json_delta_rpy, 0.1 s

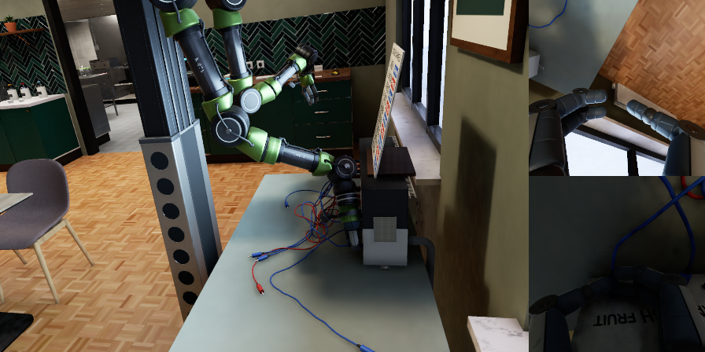R 494 -194 34, 9 11 -99, -13 99 10, 3, tips 0 -15 125, 12 5 130, -12 5 130. L 314 540 321, 15 5 -99, -46 89 -2, 24, tips 0 21 130, 12 -20 130, -12 -20 130. Base. Camera 511 -1213 679, -24 90 -36, 97 21 -11

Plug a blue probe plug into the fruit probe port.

{"right": {"position": {"x": -0.7, "y": 0.0, "z": -1.0}, "grip": 0.00}}
